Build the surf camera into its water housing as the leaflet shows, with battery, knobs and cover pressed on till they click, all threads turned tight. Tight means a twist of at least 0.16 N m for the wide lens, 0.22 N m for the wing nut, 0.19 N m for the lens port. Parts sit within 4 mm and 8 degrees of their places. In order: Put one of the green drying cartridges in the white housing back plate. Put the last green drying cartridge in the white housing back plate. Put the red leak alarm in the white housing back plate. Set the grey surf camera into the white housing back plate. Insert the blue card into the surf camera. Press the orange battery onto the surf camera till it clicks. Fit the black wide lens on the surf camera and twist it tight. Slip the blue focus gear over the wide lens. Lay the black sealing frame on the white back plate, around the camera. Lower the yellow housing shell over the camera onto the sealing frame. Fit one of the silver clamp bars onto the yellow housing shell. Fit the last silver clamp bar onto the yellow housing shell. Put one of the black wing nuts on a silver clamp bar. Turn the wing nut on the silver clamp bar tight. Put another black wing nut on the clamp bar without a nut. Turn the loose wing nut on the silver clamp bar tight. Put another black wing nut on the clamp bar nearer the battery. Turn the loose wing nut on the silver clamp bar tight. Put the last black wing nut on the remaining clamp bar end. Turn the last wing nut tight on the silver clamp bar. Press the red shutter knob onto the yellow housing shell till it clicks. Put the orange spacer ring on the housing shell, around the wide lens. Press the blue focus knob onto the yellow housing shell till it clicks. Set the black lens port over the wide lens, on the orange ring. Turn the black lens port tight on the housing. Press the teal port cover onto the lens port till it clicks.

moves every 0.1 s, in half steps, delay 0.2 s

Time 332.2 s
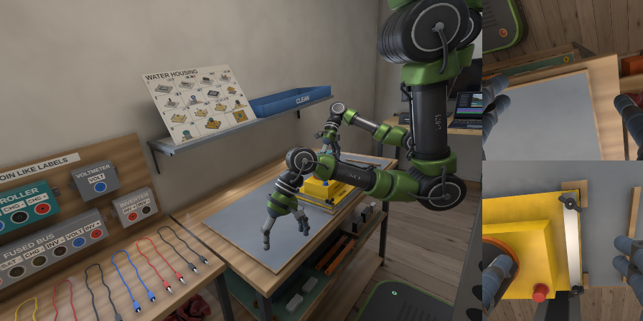C520 R594610508495600495574507566106t500438646i512560646m488560646e669585466 L515613386500600499408499462109t500564646i512437647m488437647e613584383

R520500418t500501500
R497500415
R474500421
R453500431
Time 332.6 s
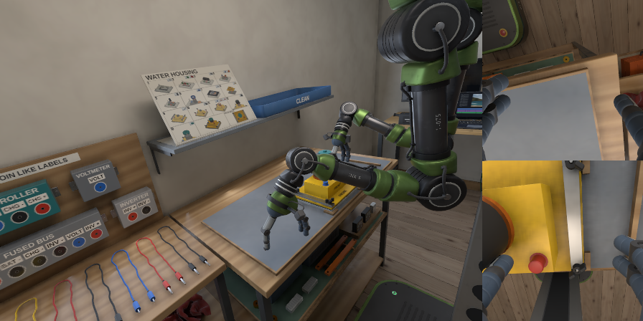C520 R599610496495600495575507566104t500439646i512560647m488560646e677586459 L515613386500600499408499462109t500564646i512437647m488437647e613584383

R438500446t500499499
R425500465
R421500486
R418498509t500498500
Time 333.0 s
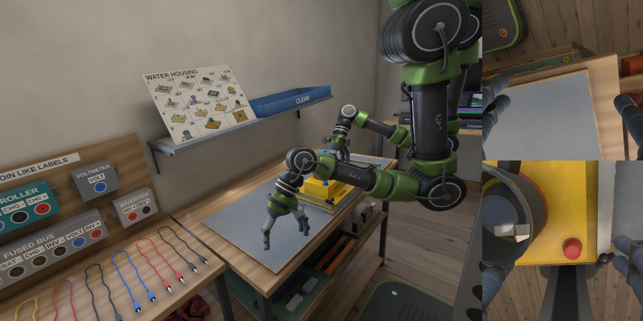C520 R590611487496600495574506566104t500440645i512560647m488560646e676585460 L515613386500600499408499462109t500564646i512437647m488437647e613584383

R425498530t500498500
R436498550t500498500
R453500567
R472500576
